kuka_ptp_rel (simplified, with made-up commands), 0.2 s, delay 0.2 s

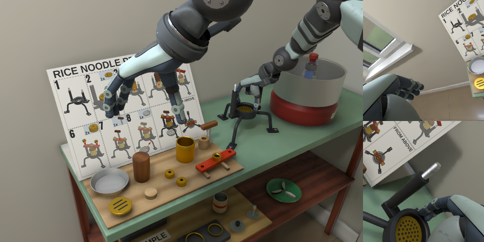R joints 123 35 -50 80 -38 1 -2, 451 -617 98, 1 5 -100, 88 -48 -1, 60, tips 13 3 105, 20 75 106, 5 76 105, -8 34 51. L joints 146 -8 56 78 57 -25 -2, 538 -46 355, 0 0 -100, -100 0 0, 81, tips 13 10 103, 18 -89 104, 3 -89 105, -11 -90 102. Torso joints 719. Base. Camera 368 321 582, 26 -81 -52, -95 -32 2

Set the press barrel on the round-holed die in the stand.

R: PTP_REL {A1 1.87, A2 -0.90, A3 -1.32, A4 0.92, A5 -0.37, A6 -0.93, A7 0.02}
R: GRIP(66.0)
R: SET_thumb({thumb_x -0.2, thumb_y -2.8, thumb_z 0.0})
R: SET_index({index_x 0.1, index_y 2.5, index_z 0.0})
R: SET_middle({middle_x 0.1, middle_y 2.4, middle_z 0.0})
R: SET_ring({ring_x 0.0, ring_y 0.1, ring_z 2.2})
L: PTP_REL {A1 0.03, A2 0.08, A3 0.02, A4 0.10, A5 0.00, A6 0.04, A7 0.02}
